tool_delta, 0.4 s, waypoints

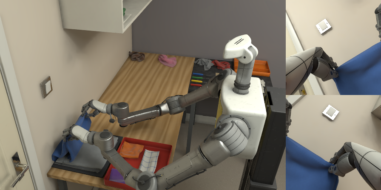R -341 990 1380, -75 65 12, -63 -76 16, 3, tips 16 36 136, 26 55 136, 7 57 136, -11 51 131. L -392 990 1176, -72 65 25, 63 76 -15, 4, tips 16 -38 136, 27 -56 136, 6 -59 137, -11 -52 131. Base. Camera 1195, 0 53 85, 100 0 0

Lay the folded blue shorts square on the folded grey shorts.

R500469491506500500497t505537484i495481492m498488494r500498499 L501531491494500500496t505462483i494520490m499513494r500503498 B500500500
